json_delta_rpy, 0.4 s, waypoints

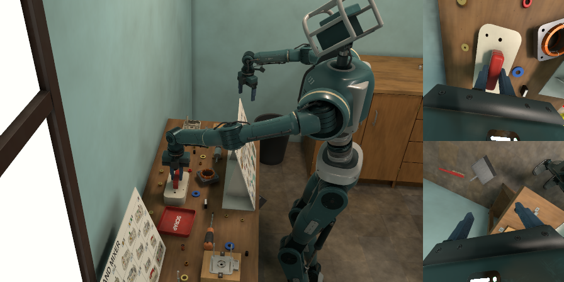R 499 -460 130, -1 -1 -100, -83 55 1, 92. L 591 247 74, 0 0 -100, -96 -26 0, 23. Base. Camera -39 1592 1275, 28 -78 -56, -94 -35 2

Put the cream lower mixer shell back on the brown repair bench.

{"right": {"position": {"x": -0.2, "y": 0.1, "z": 0.2}}, "left": {"position": {"x": -0.1, "y": 0.0, "z": 0.1}, "grip": 0.35}}
